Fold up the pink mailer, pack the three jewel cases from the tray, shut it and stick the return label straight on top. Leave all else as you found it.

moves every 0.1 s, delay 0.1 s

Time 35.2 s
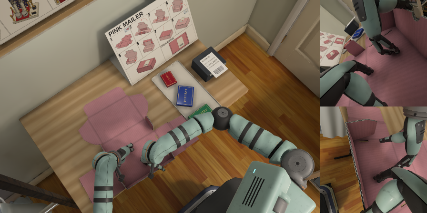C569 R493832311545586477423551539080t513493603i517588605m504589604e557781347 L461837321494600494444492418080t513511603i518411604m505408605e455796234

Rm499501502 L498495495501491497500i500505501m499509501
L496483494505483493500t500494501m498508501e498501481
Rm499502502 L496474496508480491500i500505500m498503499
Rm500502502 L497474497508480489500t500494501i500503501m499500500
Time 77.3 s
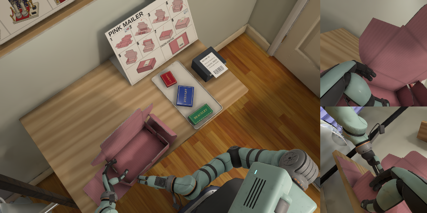C569 R483828294449585514418447521031t513517605i518561605m504561605e580834322 L458819309564517575577478440054t513494604i518427605m503427606e465804191

L500510500500500497500
R498500502m499504501 L501513499507501502500
R498500502 L502515498512501507500
R498500502 L502516498514500508500
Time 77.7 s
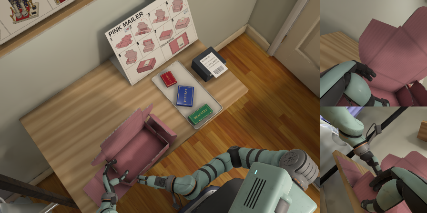C569 R482828294449585514418447521031t513517605i518561605m503561605e580834322 L458820308564515576577489437054t513494604i518427605m503427605e469811191

R497500503 L501515499512498506500
Rm500504501 L500512501506496502500
L499510502501495498500
L499509502499495496500m491501499
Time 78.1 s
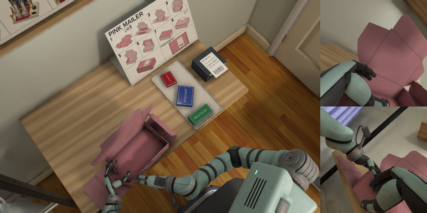C569 R482828295449585514418447521031t513517605i518561605m503561605e579834322 L459822308559510580579510440056t513494604i518427605m503424605e484829195

R506499504500499500500 L499509502498495495500m492501500
R524497508500496500500 Lm492502500
R538495516499492499500e533506528
R540495527499489499500m500499499e540497544 L499508501498500496500m492502499
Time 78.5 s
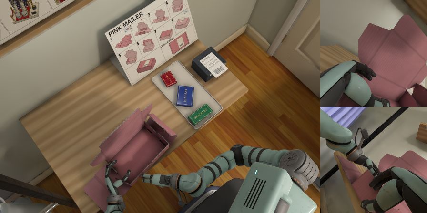C569 R489827296448585512417447518033t513517605i518561605m503565606e584835324 L459822308555509583582510444056t514494604i518427605m503425606e484829194

R538496536500487499500m500497499
R537496539500487499500 Lt498500500m493502499
R536497539500487500500 Lm493502500
R534497540500486501500
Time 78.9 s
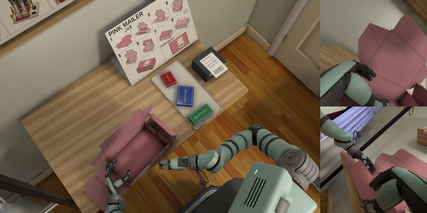C569 R507826311447585502415447502032t513517605i518561605m503562605e603831345 L459822309555510583583510444055t514495604i518427605m503426605e484829193

R532497542499485501500 Lm493502500
R530498544499485501500
R526498541499486502500
R518497533498488503500
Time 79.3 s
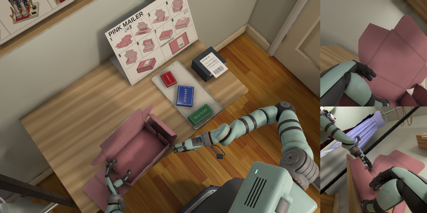C569 R521825329446584490418445483032t513517605i518561605m503562605e628810364 L459822309555510583583510444055t513495604i518427605m503426605e484829193

R512497527498490502500 Lm493503500
R510498525499491502500 Lt498499501
R503497527499491503500e478421514
R494496531498490504500e466438508 Lt498499500m494503499
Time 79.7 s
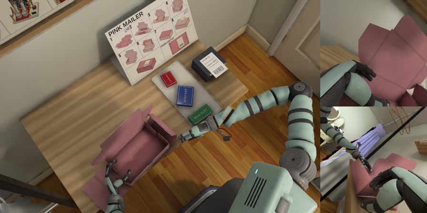C569 R527825341444581480424441472032t513517605i518561605m503562605e634780373 L459822309555510583583510445055t513495605i518427605m503426606e484829193

R488497530497487504500e463463504
R479498532497483505500
R470499536496480506500
R476499526497484504500
